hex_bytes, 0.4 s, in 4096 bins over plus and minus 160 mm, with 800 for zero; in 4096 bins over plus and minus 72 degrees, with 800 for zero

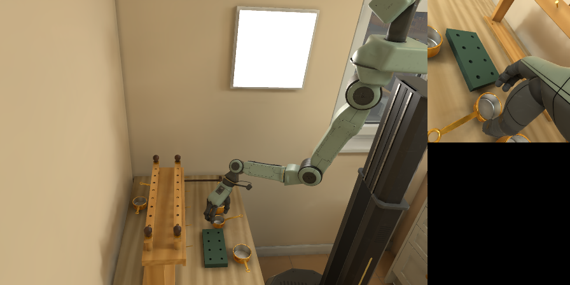R 80 1085 1140, 0 100 0, -76 0 -65, 77, tips 19 8 149, 31 104 150, 8 105 150, -13 48 80. Base. Camera 1147, 3 51 86, 100 -5 0

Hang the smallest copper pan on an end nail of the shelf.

80A7F48F280080080F553800800800800800800800800800800800800800800800
